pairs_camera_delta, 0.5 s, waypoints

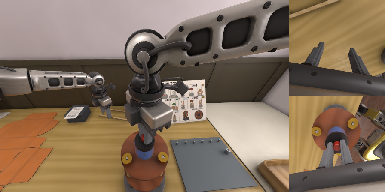R 3 108 263, -1 85 52, 54 44 -71, 17. L -219 99 552, 0 84 55, 74 37 -57, 58. Base. Camera 545, 0 -84 -54

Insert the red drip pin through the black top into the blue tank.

R: position x=+1 y=+4 z=+3 rotation rx=+0.1 ry=+0.0 rz=+0.0 grip=+10 | L: position x=+0 y=+0 z=+0
